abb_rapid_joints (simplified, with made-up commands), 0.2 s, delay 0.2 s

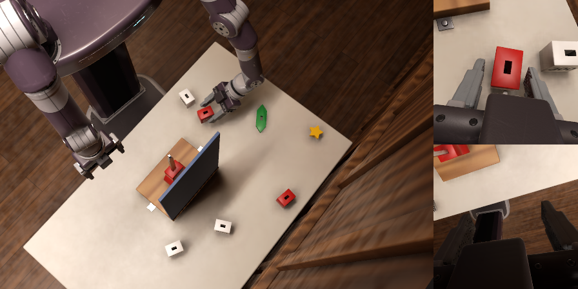R joints 11 17 29 115 1 18 -12, 359 -247 356, 0 0 -100, 0 -100 0, 94. L joints 15 94 35 37 -134 -54 15, 356 134 38, -23 -67 -71, -95 32 1, 57. Torso joints 904. Base. Camera 775 -249 1487, -21 21 -96, 69 72 1
T_ROB_R: MoveAbsJ [11.3,17.0,29.3,115.2,0.8,18.5,-12.1], v10, fine, tool0;
T_ROB_R: g_MoveTo 94.0;
T_ROB_L: MoveAbsJ [15.2,94.4,34.6,36.7,-133.9,-54.2,15.0], v10, fine, tool0;
T_ROB_L: g_MoveTo 56.6;
Set_torso [903.6];
Set_base [0.0,0.0,0.0];

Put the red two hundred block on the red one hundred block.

T_ROB_L: MoveAbsJ [13.2,98.2,33.4,34.6,-131.6,-53.5,15.1], v80, fine, tool0;
T_ROB_L: g_MoveTo 52.8;
